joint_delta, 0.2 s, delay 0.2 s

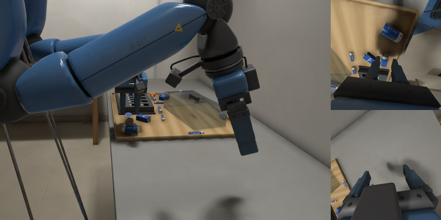R joints 1 -5 125 0 -96 18, 472 -221 938, 41 -1 -91, -29 -95 -12, 94. L joints -21 -17 121 -16 -108 105, 311 190 842, 1 28 -96, -100 3 0, 33. Torso joints 713. Base. Camera 224 -622 1121, 23 92 -32, 97 -22 7

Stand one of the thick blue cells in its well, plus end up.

L502500492503509502500 B500500500
